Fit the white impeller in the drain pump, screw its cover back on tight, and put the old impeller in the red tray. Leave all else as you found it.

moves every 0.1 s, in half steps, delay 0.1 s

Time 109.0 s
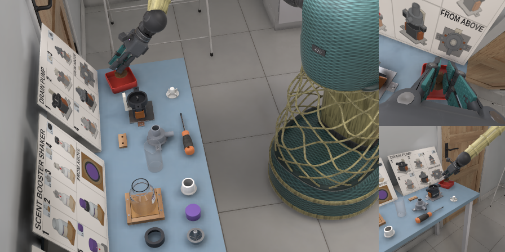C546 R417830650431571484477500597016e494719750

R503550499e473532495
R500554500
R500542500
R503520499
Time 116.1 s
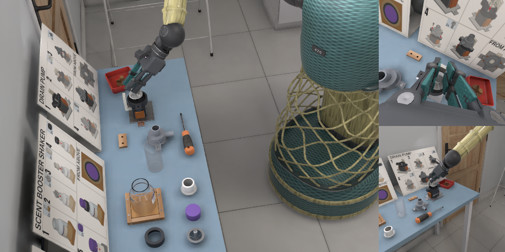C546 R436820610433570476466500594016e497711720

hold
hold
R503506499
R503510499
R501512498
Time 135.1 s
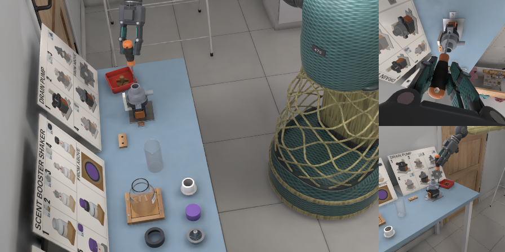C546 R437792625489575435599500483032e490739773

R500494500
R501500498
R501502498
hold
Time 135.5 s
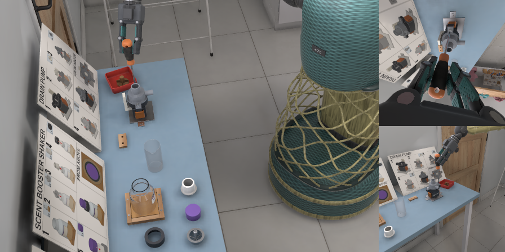C546 R437791625489575435599500483032e490739773

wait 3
R502504501
R502508501500502500500
R501508498
R501506498
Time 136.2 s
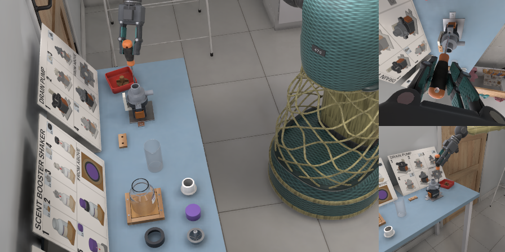C546 R437792625488575435598500482032e490740774

hold
hold
hold
R500506500512500499500
R500506500522500496500
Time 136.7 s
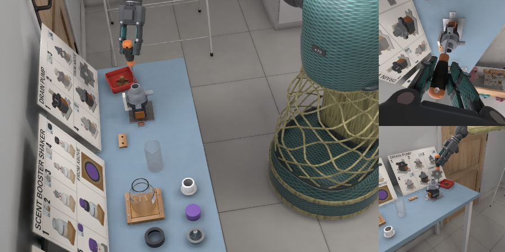C546 R437792625488575435598500482032e490739774

R500506500536500496500
R500506500543500495500
R498506499547500495500
R497506501549500496500e509442399
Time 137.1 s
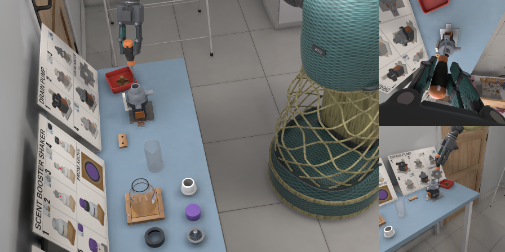C546 R438792626492588452598499482033e491729762

R497504501547500495500
R498504499547500495500
R499504497543500495500
R499504497538500497500
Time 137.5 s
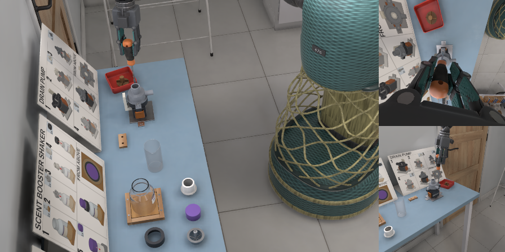C546 R437791626498599487598500483032e493717737

R497504501528500498500
R497506501521500499500
R500506500513500500500
R500506500
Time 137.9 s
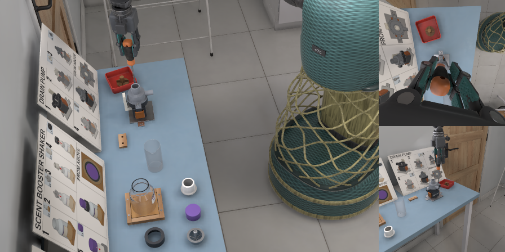C546 R437790625501600503598500483031e494715728

hold
hold
R500504500502526501500
R504504497500558500500
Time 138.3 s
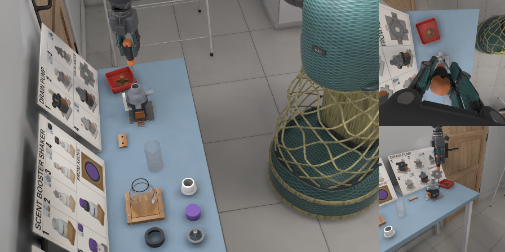C546 R437790625501600505598500483031e494714726

R507504495502584501500e524474479
R508504493502602501500e531468473
R508504493502608501500e539462468
R506502492502612501500e544460462
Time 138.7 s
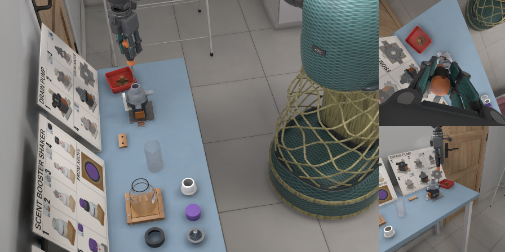C546 R438791625504600503572499431031e499709722

R505502491504612502500e545460456
R502502492504610502500e548460450
R500502491504610500500e550462445
R500502491504610500500e551466439
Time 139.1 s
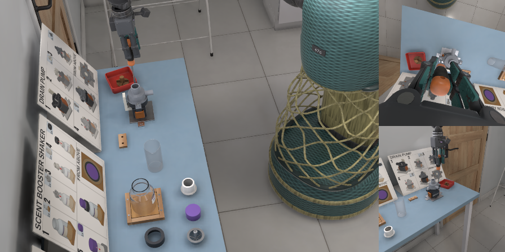C546 R439791622505600498485499401031e511699711

R497502492504610500500e554470433
R495502493504610500500
R494502495503610499500
R492502494503610499500e554482424
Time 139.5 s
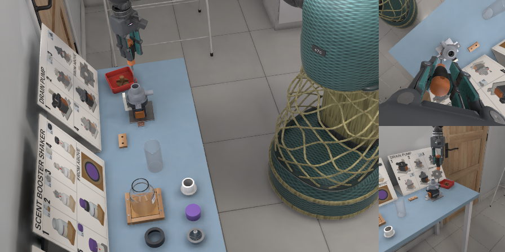C546 R439791621504600495423500437031e520694700

R493502496504610502500e553488422
R492502498504608502500e555494418
R491502500504598502500e551498422
R493500501504586502500e542502430
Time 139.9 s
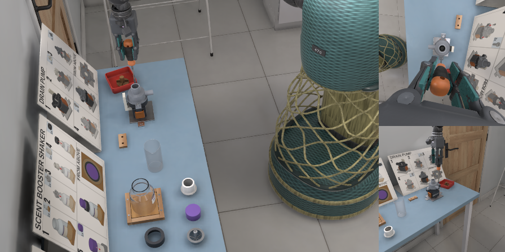C546 R437791620500600494401501515031e531692684

R495500502504568502500
R496500503503550504500e537508440
R497500501503530504500e532508447
R497500501503514504500e523508460
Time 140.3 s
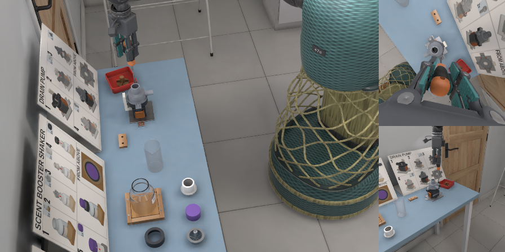C546 R436791620498600495424502565031e539693670

hold
hold
hold
R502494496504500500500
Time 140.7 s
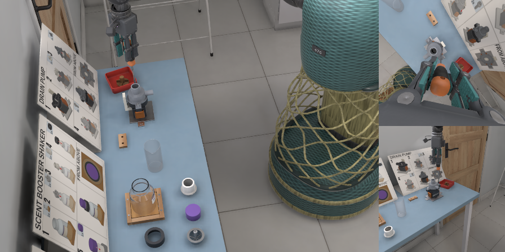C546 R435791620497600495427501568031e540693668

R502488492504496500500
R505486491503476499500
R505488494501452498500
R505492498500424500500
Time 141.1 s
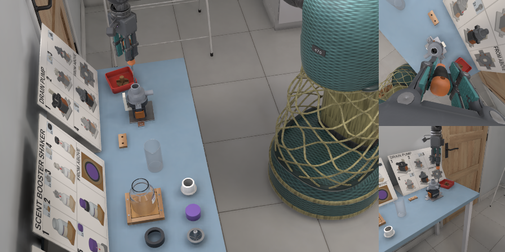C546 R436789619498600497422500562031e540694668

R509496500498400499500
R511498501498392499500e451492583
R511500501498390499500e447500583
R508500502498392499500e448506577
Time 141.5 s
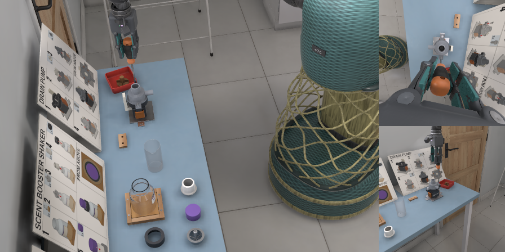C546 R437788619500600497400500498031e533692681

R509498505498392499500e449510573
R508498506498390499500e449514570
R507500508500390500500e448520568
R504500509500390500500e448524563
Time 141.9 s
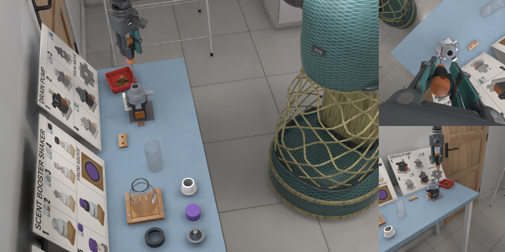C546 R439788620503600498435500424031e522693698

R503500508498390499500e450528560
R502500510498390499500
R498500508500392500500e451534552
R496498507500392500500e451536549
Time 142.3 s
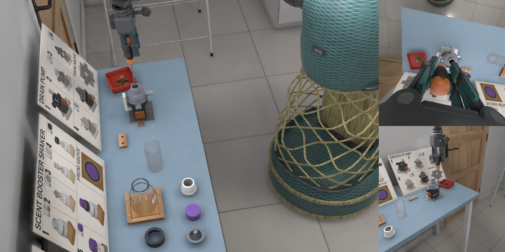C546 R439788622504600500513500401031e511699711

R495500506500390500500e453538544
R495500506500390500500e457540541
R493500505498390499500e459540537
R492498503498390499500e461540532
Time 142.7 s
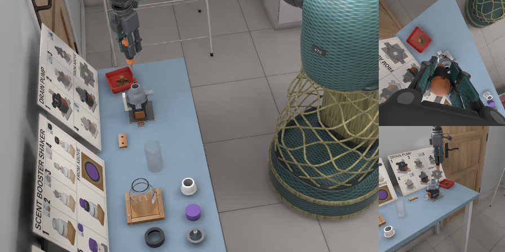C546 R438788624502600503582500443031e501708721

R491500500499390502500
R493500496499392502500e465540525
R494500495498390499500e464542522
R491498495498390499500e468540519
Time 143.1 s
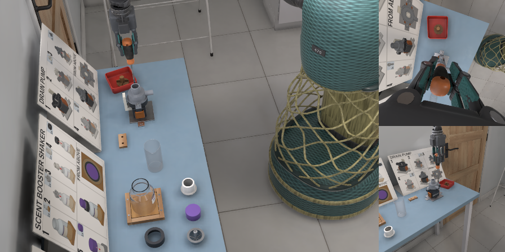C546 R436788624499600503597500523031e493716727

R492500494498390499500e471538517
R497498492499394502500e473536513
R498498490499396502500
R500500491498394499500
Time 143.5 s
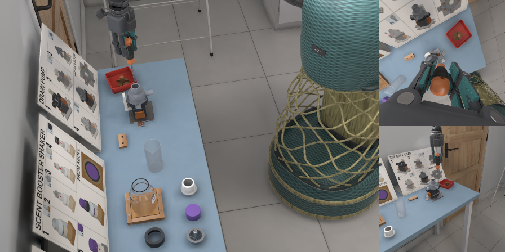C546 R434788623497600501548500588031e486725731

R500500491498396499500e477536511
R503500490497396501500e478536509
R506498492499396502500e480532508
R508498493500406500500
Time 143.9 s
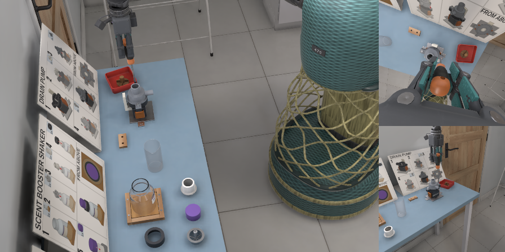C546 R434788621497600498470501595031e481732733

R505498494500420500500
R504502496498442499500
R505502498498462499500
R503504499500480500500
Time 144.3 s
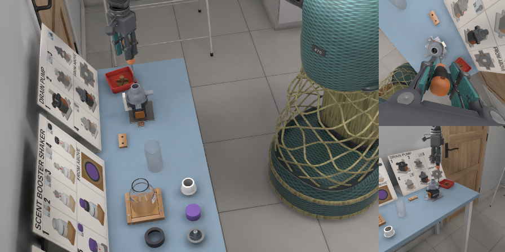C546 R435788620498600497421501562031e479737734

hold
hold
R503500499
hold
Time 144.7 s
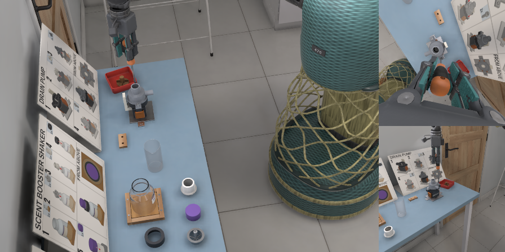C546 R435789619499600497416501554031e478737734

hold
R503502499502500501500
R503504499
R503506499
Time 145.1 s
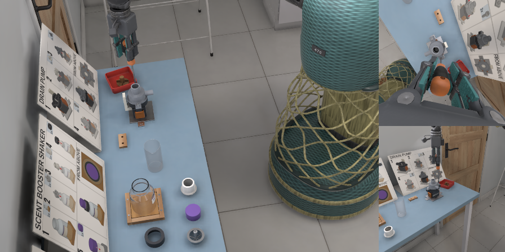C546 R436790619498600497416500554031e478737734

R500508500500504500500
R499506502500528500500e499502502
R498504504501556498500
R498504504501580498500
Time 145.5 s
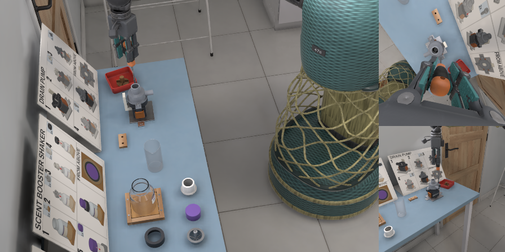C546 R435791620497600497421500562031e478737734

R497504505503596499500e515474492
R499504506503604499500
R498504508501604498500
R500504509500606500500e518472491
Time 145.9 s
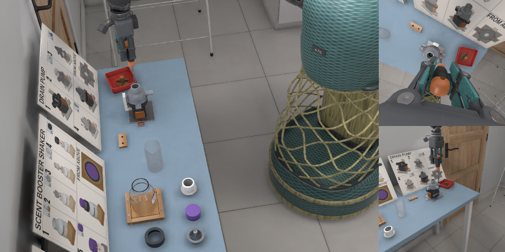C546 R435791621497600499478500598031e481732733

R503504508503608499500e519472489
R505504507503608499500
R505504507503610499500
R508504506503610499500e524466483
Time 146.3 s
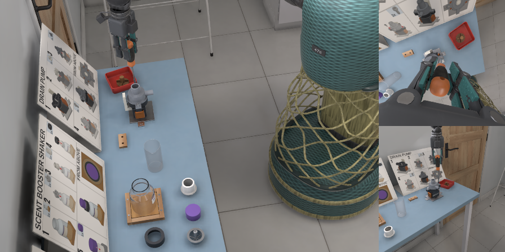C546 R435791623497600501556500583031e486725731

R509504505503608499500e524468483
R509504505503610499500e530462477
R511504501503610499500e533460474
R512504499503610499500e535460471
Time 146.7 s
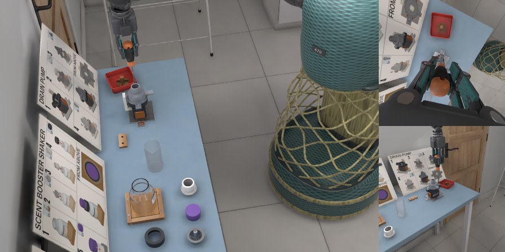C546 R436791624499600502599500515031e492717728

R513504497502612496500e538460465
R511504496502612496500e540460462
R510504494501614498500e541460458
R509504491503616499500e544460453
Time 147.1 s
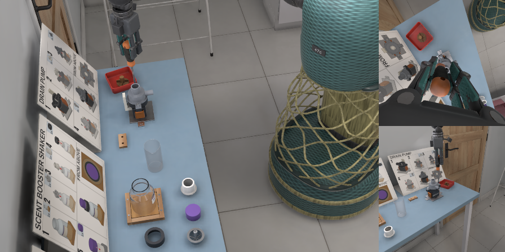C546 R438791624502600502577500436031e501708721

R505504489503614499500
R504504488503614499500
R501504489503614499500e550468438
R498504490503616499500e550472436
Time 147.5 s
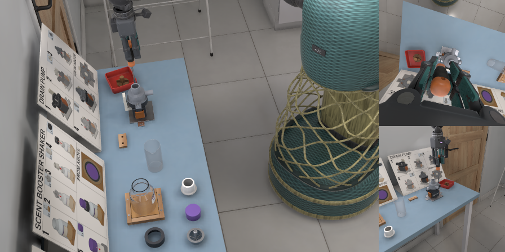C546 R440791622503600499501499400031e511699710

R496504491501616498500e551476430
R496504491503614499500e555478422
R495504493503614499500e555484418
R492504494503616499500e554490415
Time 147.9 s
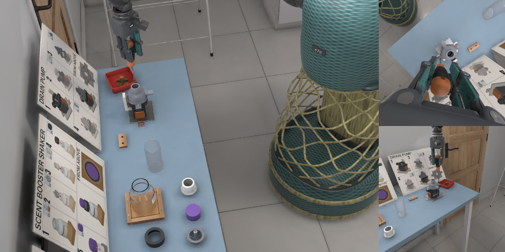C546 R439791620502600496424499436031e522693696

R492504498503614499500e552496414
R492504498503610499500e550502415
R494502499503602499500e544506422
R494502499502586501500
